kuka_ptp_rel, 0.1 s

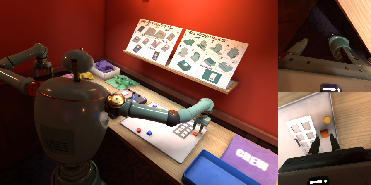R joints 122 98 -104 56 -133 114 -47, 287 -766 52, 0 0 -100, -53 -85 0, 33. L joints 169 83 -129 122 164 -140 93, 366 399 199, 0 1 -100, 0 -100 -1, 110. Torso joints 231. Base. Camera -717 -453 826, 87 10 -49, 18 -98 11

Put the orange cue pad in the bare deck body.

R: PTP_REL {A1 -0.17, A2 0.04, A3 -1.22, A4 0.03, A5 1.62, A6 -1.64, A7 0.91}
